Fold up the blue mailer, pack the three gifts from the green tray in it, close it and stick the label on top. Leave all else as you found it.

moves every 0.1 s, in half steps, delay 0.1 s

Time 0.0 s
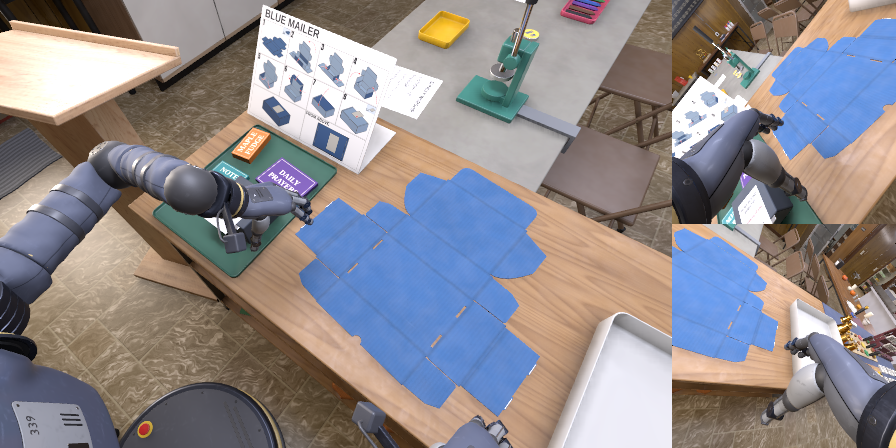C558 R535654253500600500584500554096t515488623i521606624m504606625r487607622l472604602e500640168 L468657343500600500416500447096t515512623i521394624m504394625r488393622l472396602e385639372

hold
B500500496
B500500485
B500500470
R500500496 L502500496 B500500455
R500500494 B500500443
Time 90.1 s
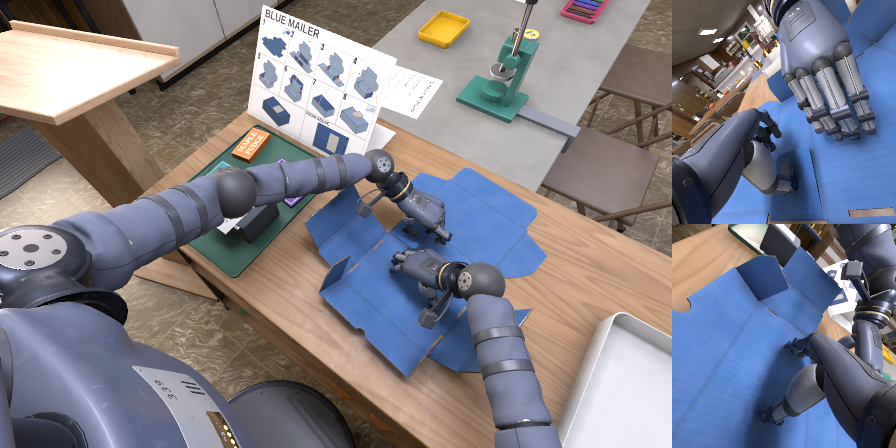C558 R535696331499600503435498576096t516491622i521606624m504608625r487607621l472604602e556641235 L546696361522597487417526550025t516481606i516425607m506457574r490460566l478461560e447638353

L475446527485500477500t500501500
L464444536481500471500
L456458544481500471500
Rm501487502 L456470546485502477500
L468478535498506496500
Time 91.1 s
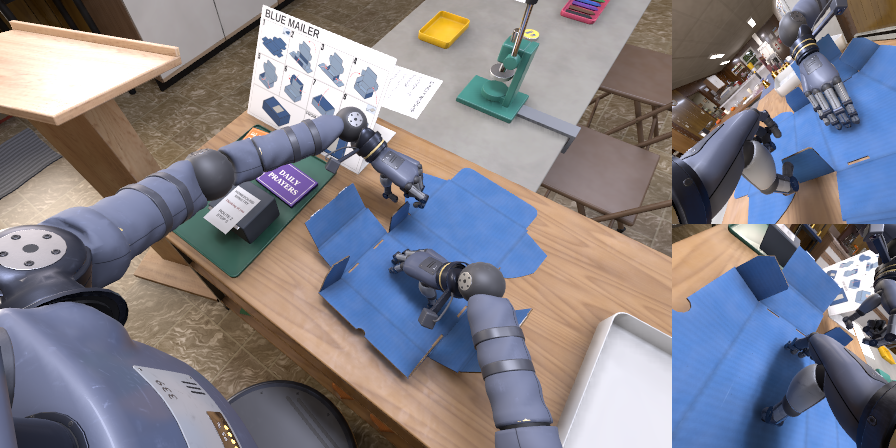C558 R535696331499600503435498576096t516491622i521606624m504606625r487607621l472604602e556641235 L532678374525595482425531558026t516482606i516425607m506457574r490460566l478461560e437632361

L491486512517516523500e527456511
Rm500489502 L494488510515514519500
L496494506511510513500
L498498504506506506500
L500502502502502504500
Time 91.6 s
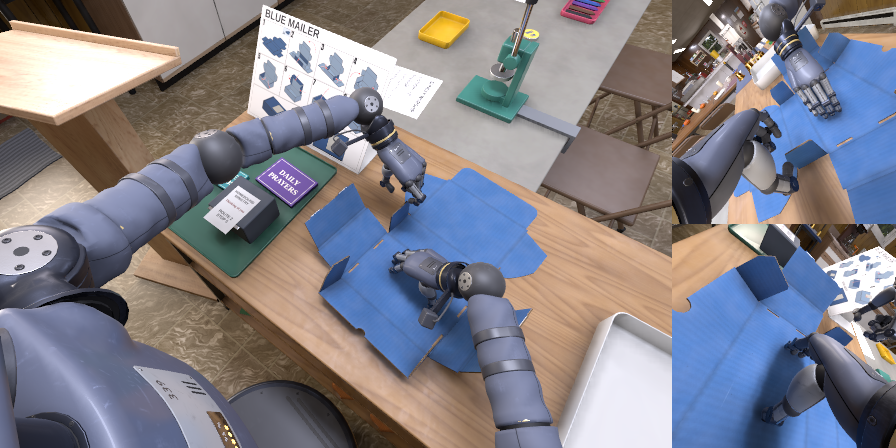C558 R534696331499600503435497576096t516491622i521606624m504605625r487607621l472604602e556641235 L530675376510599491428513568026t516482606i516425607m506457574r490460566l478461560e442624363

Rm501490502
hold
hold
hold
Rm501491502
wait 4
Rm501492502
hold
hold
Rm501492503
hold
hold
hold
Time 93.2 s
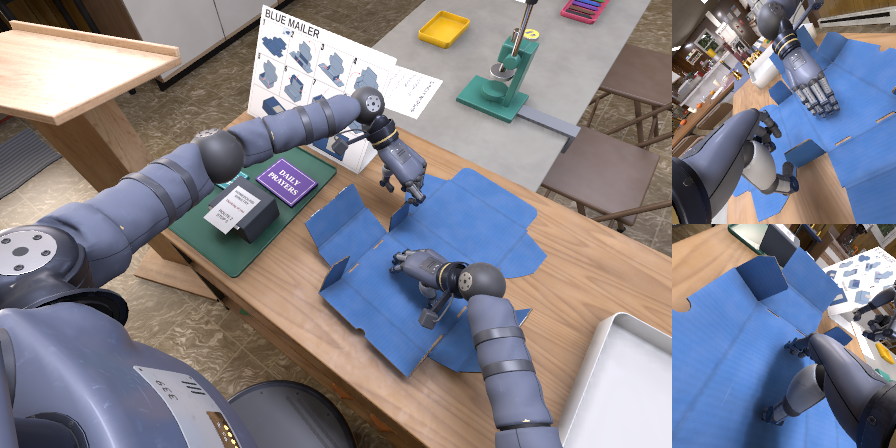C558 R535696331499600503435497576096t516492622i521606624m504606626r487607621l472604602e556641235 L530675376509599492428512569026t516482606i516425607m506457574r490460566l478461560e442624362

Rm501493501
hold
hold
Rm500493501
hold
hold
Rm501494502
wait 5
Lt501501503i500497505m500500503r500500501
Lt502507512i500488514m499499518r500504509l500500502
Rm500494501 Lt501518517i501477517m498481540r498491538l501501522
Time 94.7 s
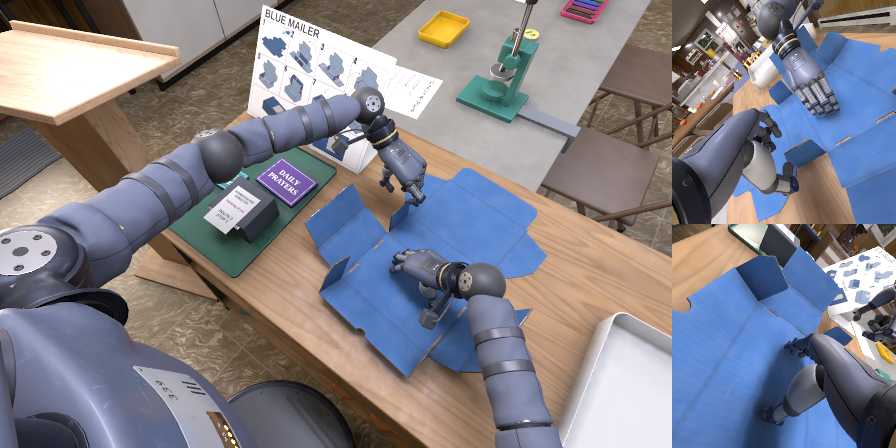C558 R535696331499600503435497576096t516492622i521606624m504606625r487607621l472604602e556641235 L530675376509599492428512569028t517483608i516423610m506457576r490460567l478461560e442624362

Lt499526513i504475511m498450546r496459554l498480545
Rm500495501 Lt499522506i505485504m499440532r497440545l493444543
Lt499514500m500454512r498449521l492438523
Lt499505499i502497499r501467501l494454499
Lt499502499m500493499r501484498l500484495
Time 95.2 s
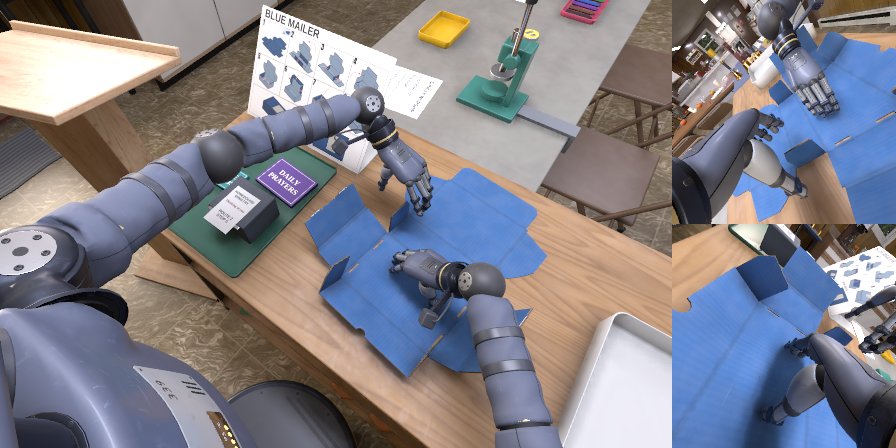C558 R535696331499600502435498576096t515492622i521606624m504606625r487607621l472604602e556641235 L530675376509599492428512569096t516511623i521397625m504397626r487406624l472408608e442624362

Rm501495502 Li500498499l500492496
Lt499501500i500499500
R504520494 L502510502498500502500t499487501i500513501m500509500r500508499l500506503
R504524494 L504522500496500504500t499482501i500517501m500512500r500511500l501509504
L506534500494500508500t500485501m500512500r500511500l501509504
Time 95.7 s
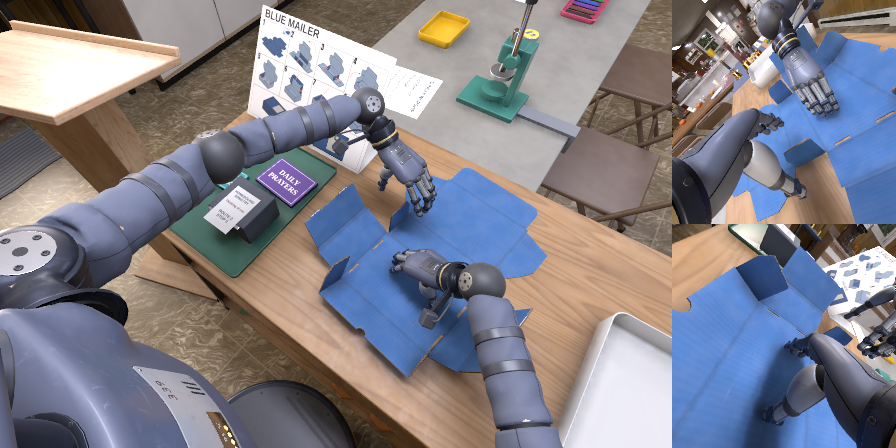C558 R535696331499600503435498576096t516492622i521606624m504606625r487607621l472604602e556641235 L530677376508599490428512568083t515502624i521406625m504401625r488401622l472402606e444624362

R502526494 L506538502492500508500t500488500i500511500m500512500r500512500l500509503
L506538502492500508500t500493500m500512500r500511500l500511502
Rm500496502 L506536502492500508500t500493500i500506500m500512500r500511500l500510502
Rt500501500 L506528502494500508500t500495500i500505500m500505500r500505500
L504516502t500501500i500501500m500501500r500505500
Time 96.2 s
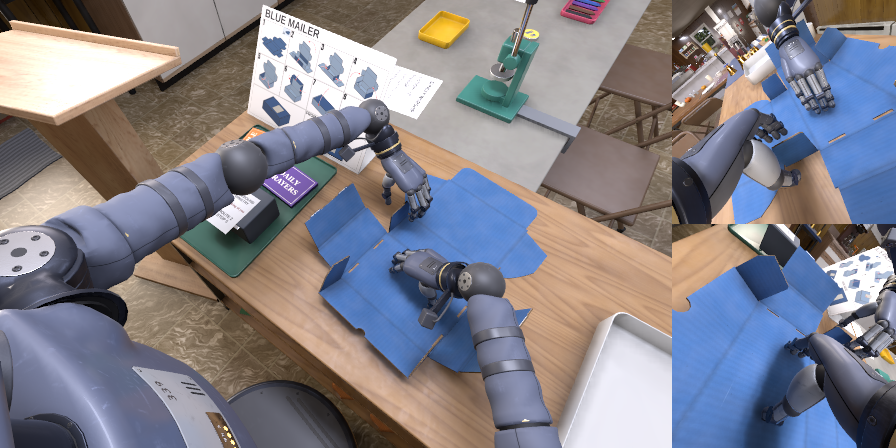C558 R535696331499600503435497576096t516491622i521606624m504606625r487607621l472604602e556641235 L531686375501598483427513567056t515489624i521418625m504418625r488417622l472416609e457624355

Lt500493500i500504500m500501500
Lt500499500i500501500m500502500
Lt500492500i500504500
Rm500497502 Lt500501500i500499500
Li500499500
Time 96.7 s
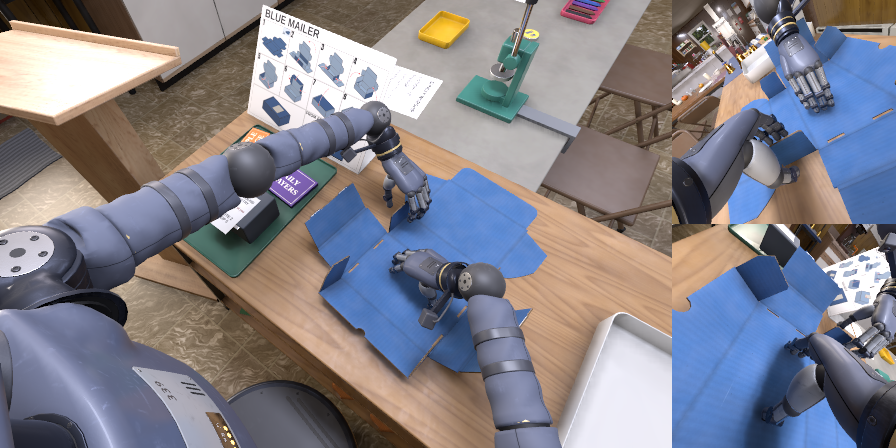C558 R535696331499600503435497576096t516491622i521606624m504606625r487607621l472604602e556641235 L530686375500598483427512568049t515484624i521421625m504419625r488419622l472417609e458624354

L502504504
Lt500502500
Rm499497501
hold
Rm499498501
hold
Lt501495500i500505500m500506500
Lt502483500i501506501m499506502
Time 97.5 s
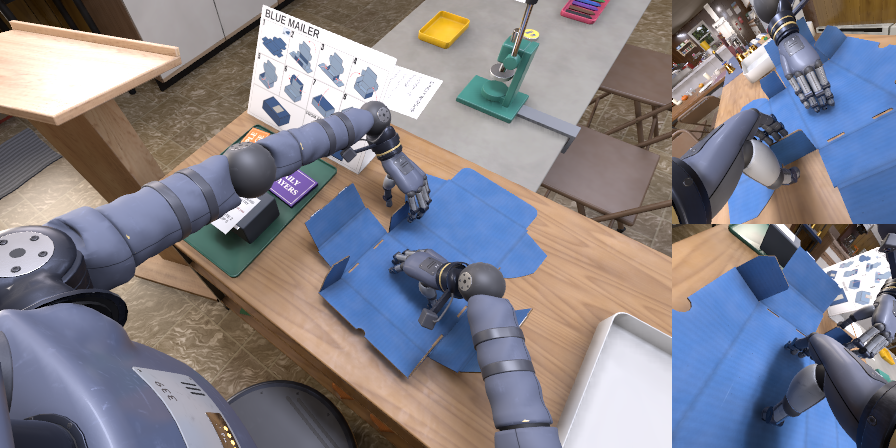C558 R535696331499600503435497576096t516491622i521606624m504606625r487607621l472604602e556641235 L530686375500599483427512568051t515486624i521420625m504420625r488419622l472417609e458623354

Lt502479499i502513499m499512497
Lt503474495i502513498m500512496
Lt504475493i500513497m500512496
Rm500499502 Lt504477492i499512496m501512495
Lt503480493i499512496m501511495
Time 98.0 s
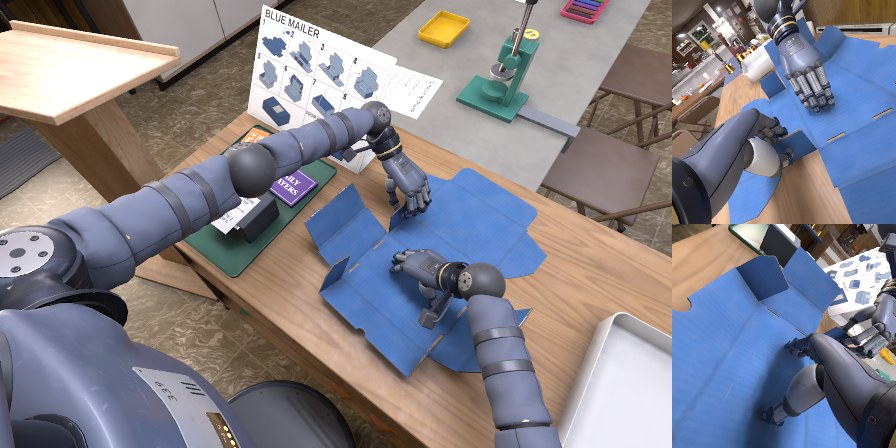C558 R535696331499600503435497576096t516491622i521606624m504606625r487607621l472604602e556641235 L530686375500599483427512568003t519455620i522437623m504436622r488419622l472417609e458623354

Lt503481491i499512495m501511494
Lt503479488m500511494
Lt502476485
Rm500499501
L504502504500500500500
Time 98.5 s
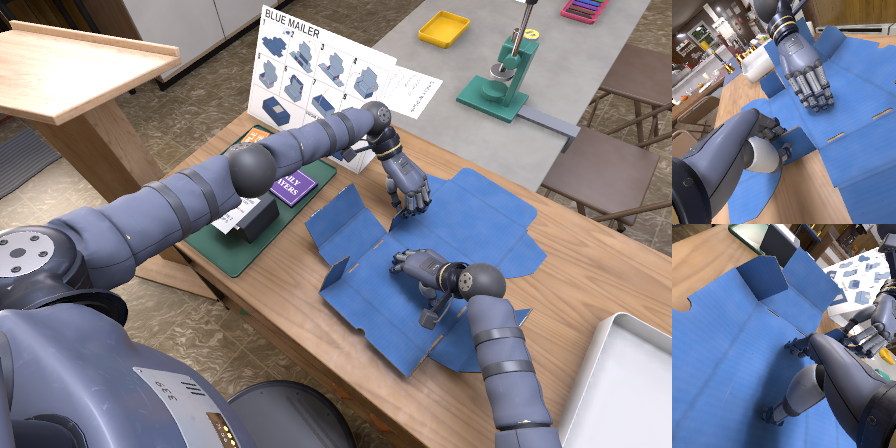C558 R535696331499600503435497576096t516492622i521606624m504606626r487607621l472604602e556641235 L530686375500599483427512568000t519450619i523438623m504438621r488419622l472417609e458623354

hold
hold
hold
hold
Rm500500501 L500500504502500498500
L496498502
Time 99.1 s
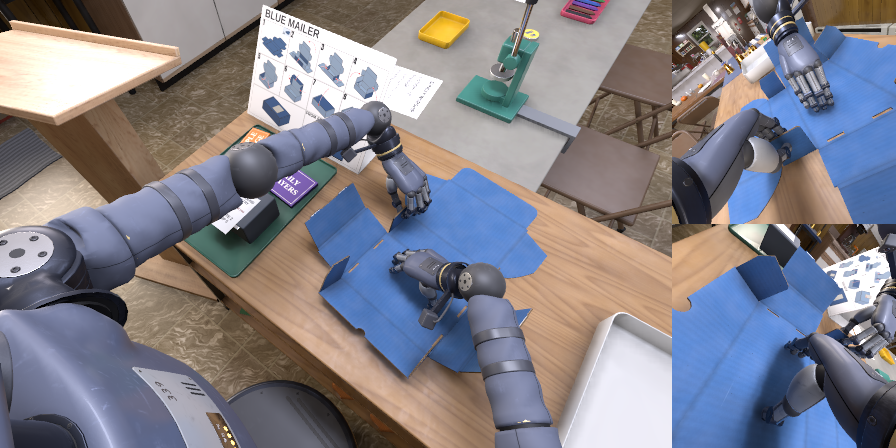C558 R535696331499600503435497576096t516492622i521606624m504606625r487607621l472604602e556641235 L530686375500599483428512568000t519449619i522438623m504438621r488419622l472417609e459623354

L492496498504498496500
L490494494506498492500
Rm499500501 L486492489506500490500
L485490485508500490500
L483490483508500490500e433508523
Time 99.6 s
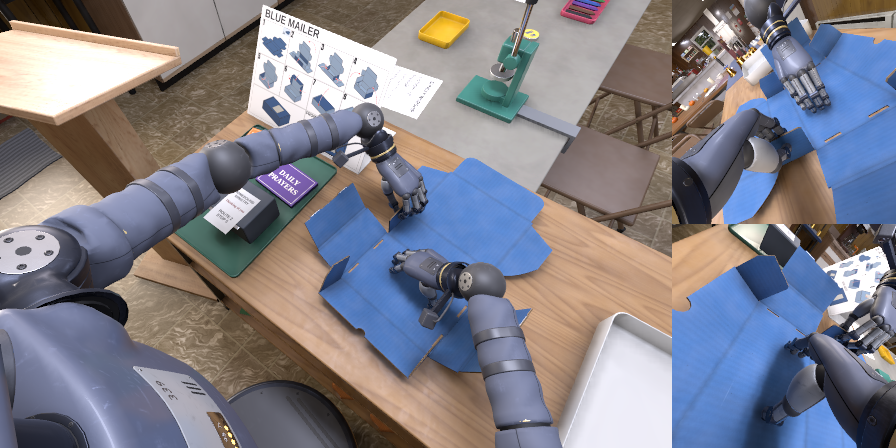C558 R535696331499600503435497576096t516492622i521606624m505606625r487607621l472604602e556641235 L528684373507599491429512569000t519450619i522438623m504438620r488419622l472417609e442629361

L479490479508500490500
L477492477511500488500
Rm497500501 L477494475511500486500
L477496473511500486500
Rm496499501 L477500473511500488500
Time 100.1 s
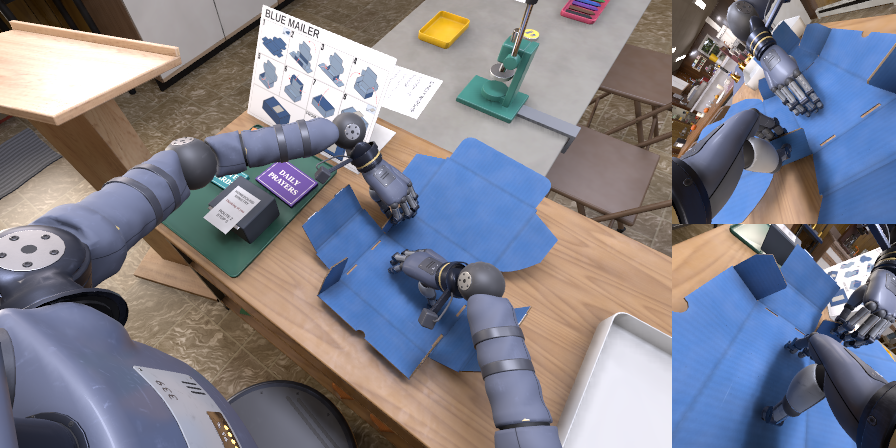C558 R534696331499600502434498575096t516492622i521606624m506607625r487607621l472604602e556641235 L523683368518598502430512570000t518450619i522438623m504438620r488419622l472417609e425631364

Rm495499501 L477504473511500488500
L475508473509500488500
L475514475509502488500
Rm495499502 L477518477510502490500
Rm495499502 L479522477510500490500
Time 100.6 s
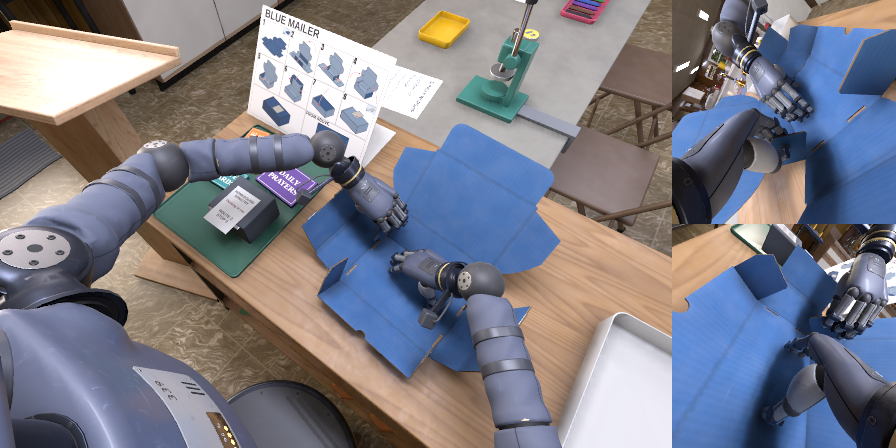C558 R534696330499600502434498575096t515492622i521606624m505607625r487607621l472604602e556641235 L518684363530594514431512571000t517450619i522438623m504438619r488419622l472417609e412633364

Rm494499502 L479524477508500490500
L481528479508502492500
R508526496t501500501 L487528481508502492500
L491528484e484502497
L493528484502500500500
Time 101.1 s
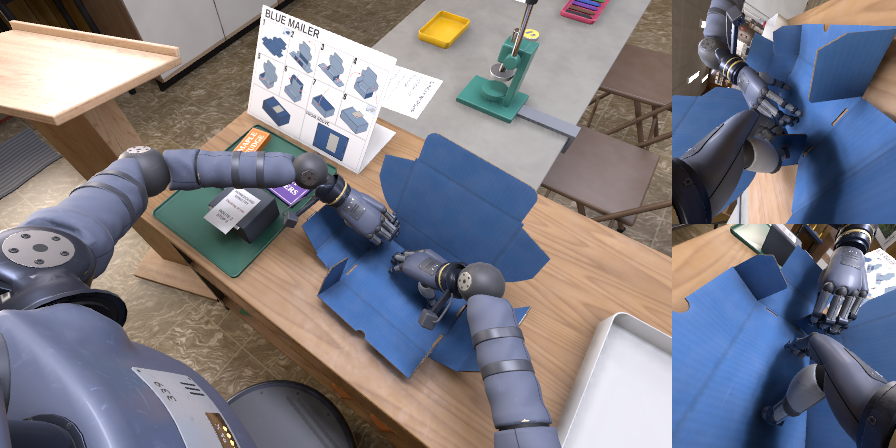C558 R534696330499600503434498575096t516492623i521606624m502608626r487607621l472604602e556641235 L514687358538590522432511572000t517449619i522437623m504439619r488419622l472417609e404634363

Rt501500500m498497501 L497524488
L498524490
Rm499496501 L500520494
Rm500496501
hold
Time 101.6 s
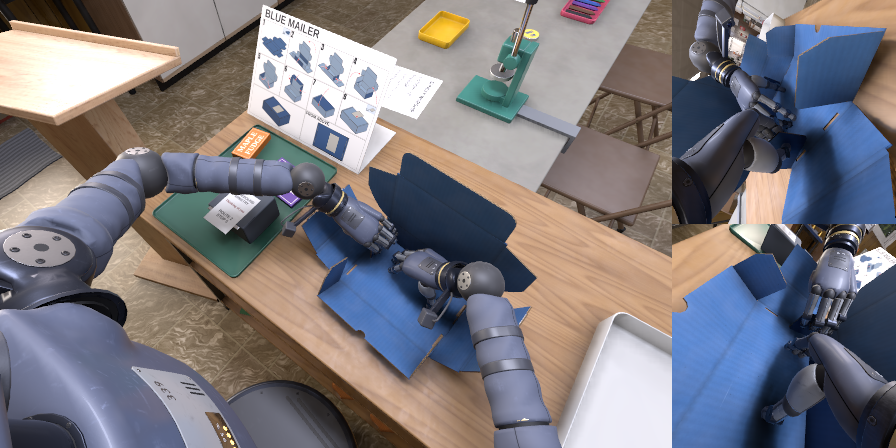C558 R534696331500600503434498575096t516492622i521606624m501608625r487607621l472604602e556641235 L514690356539589523432511572000t518449619i522436623m504439619r488419622l472417609e403635362

Rm501495501
hold
Rm502494501
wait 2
Rm502493502
hold
Rm502492503
R503504484t498516503i500492501m501488501r500491500l500494503
R499468470498500502500t498519502i500488501m501486501r500487500l500491505
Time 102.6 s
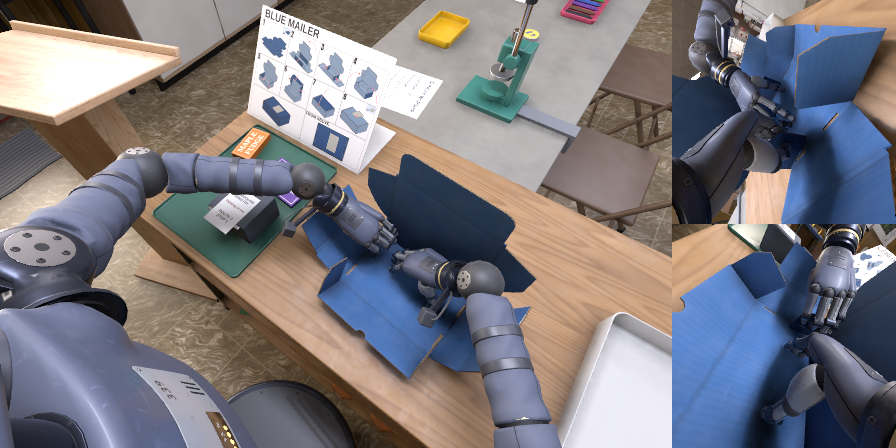C558 R534696331500600502435498576096t517492622i521606624m503608624r487607621l472604602e556641235 L514690356539589523432511572000t518449619i522436623m504439619r488419622l472417609e404635362

R494446468502504502500i500487500r500488500
R487446479508514504500t500509500i500489500m500488500r500488500l500494503
R481468485512522505500t500506500i500488500m500488500r500488500l501492503
R477478487514528507500t500505500i500487500m500488500r500488500l501491502
R475482487514530509500t500506500i500488500m500488500r500488500l500489501
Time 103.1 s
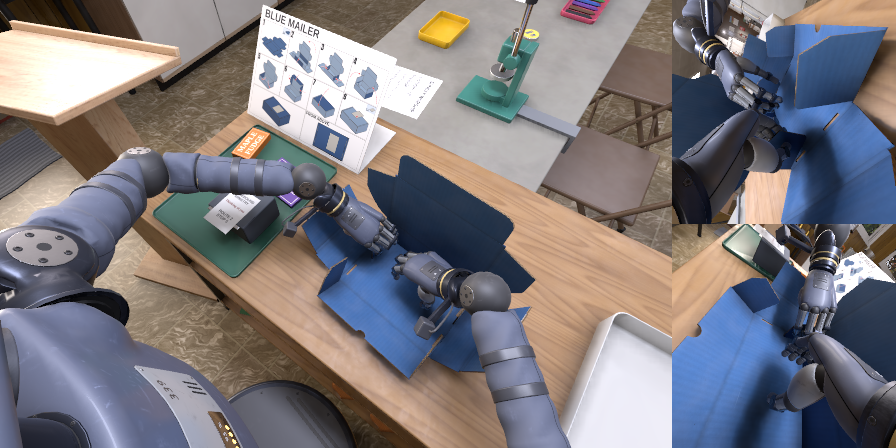C558 R531686325497600508445492583059t515512625i521585625m504586625r487586621l472591609e560640223 L514690356538590522432511572000t519448618i522436623m504439619r488419622l472417609e404635362

R475482487516530509500t500508500i500490500m500488500r500489500l500488500
R475482487516530507500i500495500m500495500r500495500l500490500
R473482485516530507500t500502500i500496500m500495500r500496500l500495500
R473484485516530507500i500499500m500499500r500498500l500497500
R471488485514530505500t500510498i500493499m500495499
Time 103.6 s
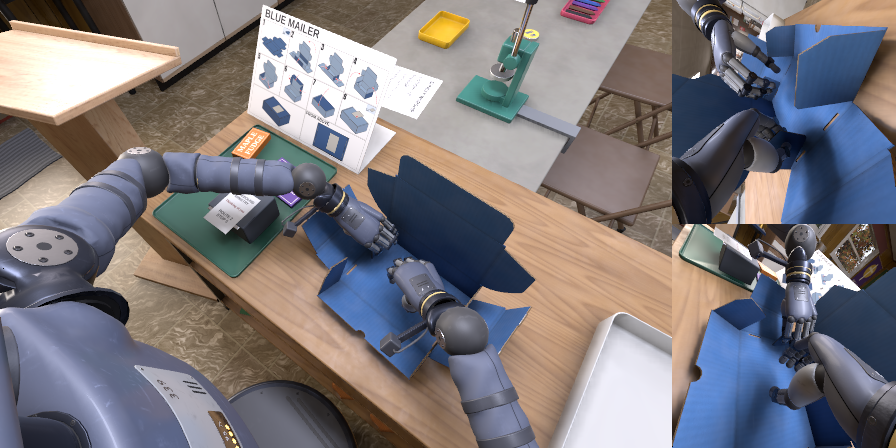C558 R524681321495597523470476592039t515520625i521573625m504574625r487575622l473576609e556647211 L514690356538590522432511572000t519448618i522436623m504439619r488419622l472417609e404635362

R465492484514530503500t500502500i500499500m500499500
R457496482516534503500t500508498i500496499m500497499
R453498480516536501500t500496500i500503500m500501500
R451502480514534499500
R451504480514534499500i500503501e405560475
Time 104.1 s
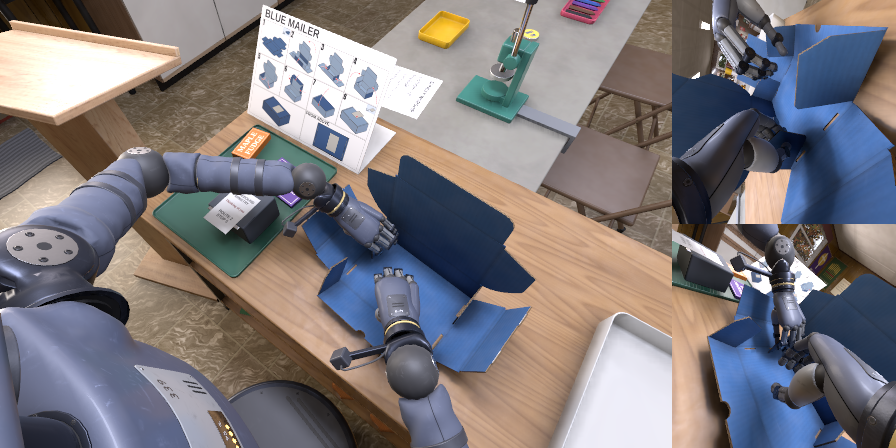C558 R514679317501593537500463593031t515525623i521570625m504572625r487573621l472575609e539663202 L514690356538590522432511572000t519448618i522436623m504439619r488419622l472417609e404635362

R449506480514534499500t500498501
R449506480512534497500
R451508482512534497500
R457514486512534497500
R464522494508534496500
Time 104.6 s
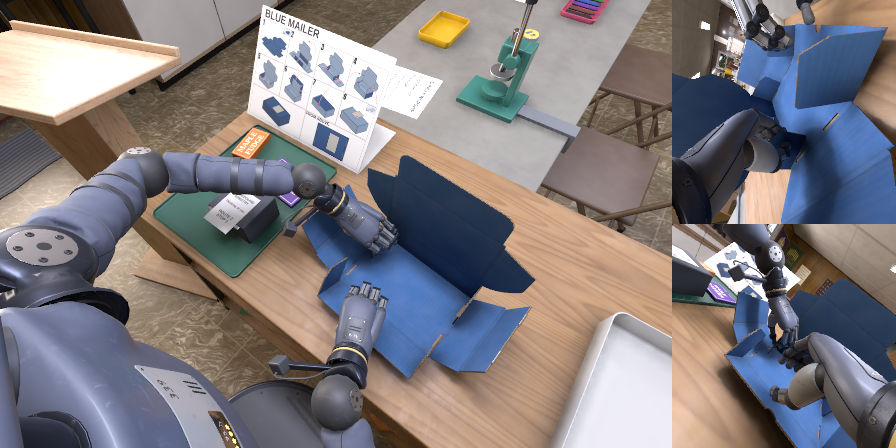C558 R502680312513588545525453585036t515521625i521573626m504573625r487573621l472575609e515673196 L514690356538590522432511572000t519448618i522436623m504439619r488419622l472417609e404635362

R472528501506534496500
R480532505506532494500
R484526505504524496500
R490516504502514498500
R498508502500506498500
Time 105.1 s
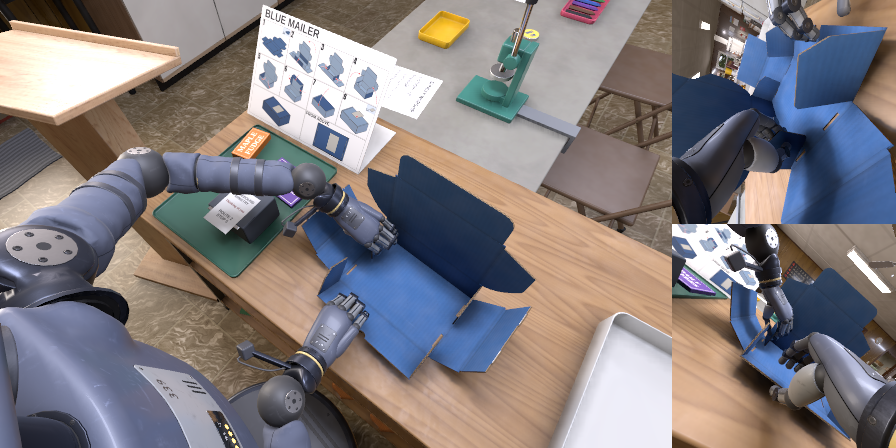C558 R496686311528585545546447571036t515521625i521573626m504573625r487573621l472575609e488676195 L514690356538590522432511572000t519448618i522436623m504439619r488419622l472417609e404635362

hold
hold
R500500500500500500500
hold
R506502504504506498500
R517508513510514492500
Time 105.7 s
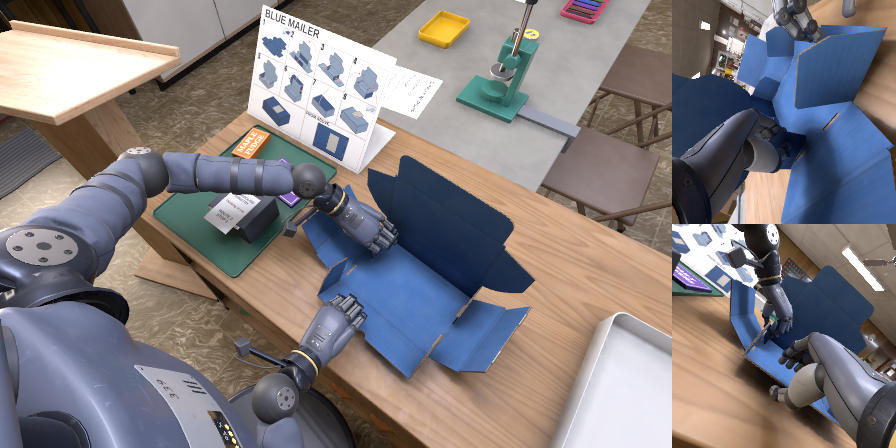C558 R495687311531584545548446569036t515521625i521573626m504573625r487573621l472575609e486676195 L514690356538590522432511572000t519448618i522436623m504439619r488419622l472417609e404635362

R523504519515518487500e491502520
R523488523519518483500
R521474523521512483500
R519472519517506485500
R517474517513502487500
